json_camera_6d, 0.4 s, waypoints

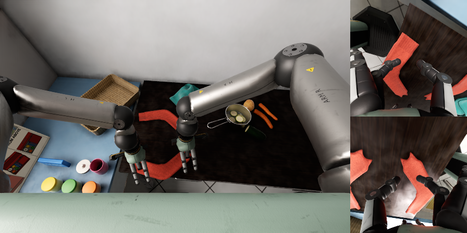R 41 155 724, 0 54 84, 26 82 -52, 34, tips 0 -27 145, 23 102 129, 0 25 146, -23 102 129. L -161 196 699, -1 53 85, -26 -82 51, 34, tips 0 27 145, 23 -99 132, 0 -25 147, -23 -102 129. Base. Head 0 57. Camera 1525, 0 -54 -84
{"right": {"position": [0.041, 0.155, 0.724], "rotation": [0.966, -0.216, 0.139, 0.257, 0.816, -0.518], "gripper": 0.034, "thumb": [0.000, -0.027, 0.145], "index": [0.023, 0.102, 0.129], "middle": [0.000, 0.025, 0.146], "ring": [-0.023, 0.102, 0.129]}, "left": {"position": [-0.161, 0.196, 0.699], "rotation": [-0.965, 0.218, -0.148, -0.263, -0.818, 0.511], "gripper": 0.034, "thumb": [0.000, 0.027, 0.145], "index": [0.023, -0.099, 0.132], "middle": [0.000, -0.025, 0.147], "ring": [-0.023, -0.102, 0.129]}, "base": [0.000, 0.000, 0.000], "head": [0.000, 0.999]}

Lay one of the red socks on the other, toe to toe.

{"right": {"position": [0.043, 0.172, 0.772], "rotation": [0.965, -0.222, 0.143, 0.264, 0.814, -0.517], "gripper": 0.035, "thumb": [0.000, -0.027, 0.145], "index": [0.023, 0.103, 0.129], "middle": [0.000, 0.025, 0.146], "ring": [-0.023, 0.103, 0.129]}, "left": {"position": [-0.167, 0.220, 0.744], "rotation": [-0.967, 0.216, -0.137, -0.256, -0.816, 0.518], "gripper": 0.034, "thumb": [0.000, 0.027, 0.145], "index": [0.023, -0.103, 0.129], "middle": [0.000, -0.025, 0.147], "ring": [-0.023, -0.102, 0.129]}, "base": [0.000, 0.000, 0.000], "head": [0.000, 0.999]}
